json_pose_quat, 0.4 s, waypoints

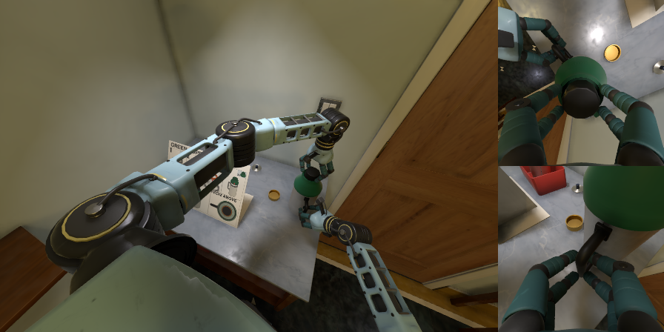R 527 100 112, 31 67 -67, 91 -42 0, 5, tips 18 -11 131, 19 11 132, -19 11 131, -19 -11 131. L 616 146 254, 0 0 -100, 23 97 0, 52, tips 18 34 131, 19 -34 131, -19 -34 131, -19 34 131. Base. Head 40 45. Camera 117 53 734, 54 45 -71, 64 -76 0
{"right": {"position": [0.527, 0.100, 0.112], "rotation": [0.220, -0.771, -0.490, -0.342], "gripper": 0.005, "thumb": [0.018, -0.011, 0.131], "index": [0.019, 0.011, 0.132], "middle": [-0.019, 0.011, 0.131], "ring": [-0.019, -0.011, 0.131]}, "left": {"position": [0.616, 0.146, 0.254], "rotation": [0.002, 0.115, 0.993, 0.000], "gripper": 0.052, "thumb": [0.018, 0.034, 0.131], "index": [0.019, -0.034, 0.131], "middle": [-0.019, -0.034, 0.131], "ring": [-0.019, 0.034, 0.131]}, "base": [0.000, 0.000, 0.000], "head": [0.700, 0.786]}

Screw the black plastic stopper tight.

{"right": {"thumb": [0.019, -0.011, 0.131], "index": [0.019, 0.011, 0.131], "ring": [-0.019, -0.011, 0.132]}, "left": {"position": [0.616, 0.147, 0.254], "rotation": [0.001, -0.029, 1.000, 0.000], "gripper": 0.051, "thumb": [0.018, 0.031, 0.131], "index": [0.019, -0.032, 0.131], "middle": [-0.019, -0.031, 0.131], "ring": [-0.019, 0.031, 0.131]}, "head": [0.699, 0.785]}
